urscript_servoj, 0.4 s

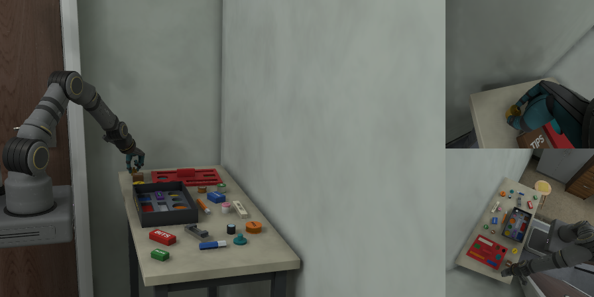R joints -54 41 -4 95 -8 6 34, 403 439 26, -10 18 -98, 86 50 0, 10, tips 13 23 104, 13 54 105, 5 37 59. Torso joints 510. Base. Camera 222 -1632 703, 24 93 -28, 97 -24 1
servoj([-0.9470, 0.7185, -0.0784, 1.6503, -0.1465, 0.1038, 0.5878])
rq_move(223)
set_thumb([0.013, 0.023, 0.104])
set_index([0.013, 0.054, 0.105])
set_middle([0.005, 0.037, 0.059])
set_torso([0.510])
set_base([0.000, 0.000, 0.0000])

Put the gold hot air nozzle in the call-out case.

servoj([-0.7702, 0.5142, 0.0361, 1.7940, -0.1357, 0.1778, 0.4849])
rq_move(255)
set_thumb([0.014, 0.034, 0.101])
set_index([0.015, 0.045, 0.102])
set_middle([0.005, 0.037, 0.056])
